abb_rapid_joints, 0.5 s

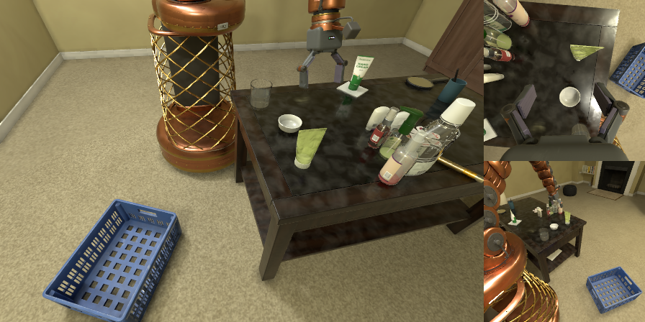R joints -29 18 0 19 -14 11 32, 677 294 751, 35 5 -94, 12 -99 0, 96. Torso joints 498. Camera 1175 -46 1034, -67 18 -72, 22 97 4
MoveAbsJ [-28.6,18.2,0.4,18.6,-14.1,10.7,31.6], vmax, fine, tool0;
g_MoveTo 95.7;
Set_torso [497.7];

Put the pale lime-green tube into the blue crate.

MoveAbsJ [-24.2,20.9,0.7,16.2,-15.3,11.3,33.5], vmax, fine, tool0;
